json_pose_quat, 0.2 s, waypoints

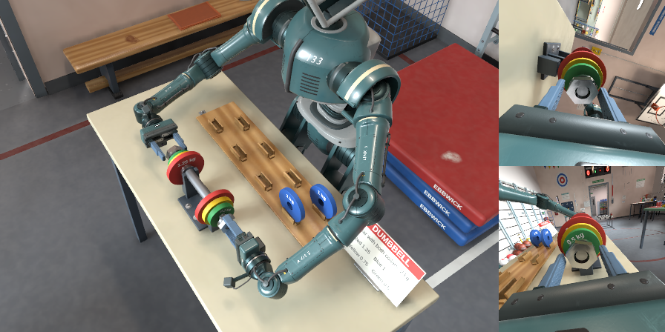R 514 -93 110, -1 100 -1, 100 1 7, 63. L 512 233 108, 0 -100 -1, 5 -1 100, 63. Base. Camera 853 856 1199, -35 -54 -76, -84 54 0
{"right": {"position": [0.514, -0.093, 0.110], "rotation": [0.482, -0.480, -0.522, -0.514], "gripper": 0.063}, "left": {"position": [0.512, 0.233, 0.108], "rotation": [0.704, 0.710, 0.020, -0.018], "gripper": 0.063}, "base": [0.000, 0.000, 0.000]}

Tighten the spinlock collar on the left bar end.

{"right": {"rotation": [0.342, -0.337, -0.622, -0.619]}, "left": {"rotation": [0.682, 0.680, 0.192, -0.192]}}
